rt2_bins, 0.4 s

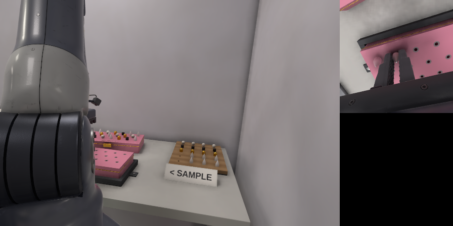R 304 330 927, 1 0 -100, 40 -92 0, 11. Base. Camera -51 -260 1174, 83 52 -19, 54 -84 6

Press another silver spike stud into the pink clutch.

0 128 128 117 128 128 128 254 128 128 128
